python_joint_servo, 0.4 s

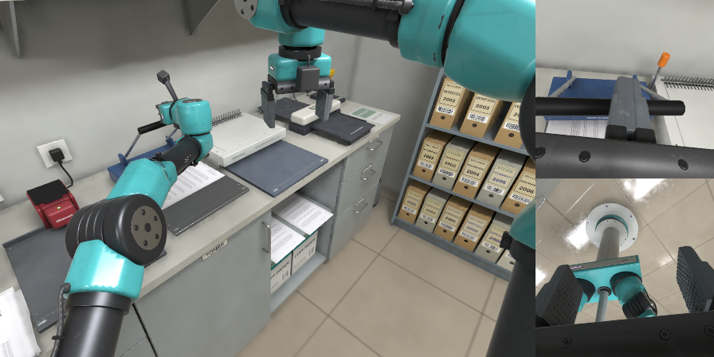R joints -24 13 83 -18 92 24, 524 -231 431, 0 0 -100, 0 -100 0, 94. L joints -22 69 40 -104 48 96, 961 8 311, 91 37 -18, 38 -93 2, 0. Camera 54 -26 639, 79 -25 -57, -30 -95 0
right.servo_j([-0.414, 0.229, 1.453, -0.320, 1.603, 0.426])
right.gripper.move(0.094)
left.servo_j([-0.383, 1.204, 0.702, -1.821, 0.838, 1.675])
left.gripper.move(0.000)

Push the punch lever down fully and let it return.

left.servo_j([-0.317, 1.338, 0.496, -2.046, 0.741, 1.768])
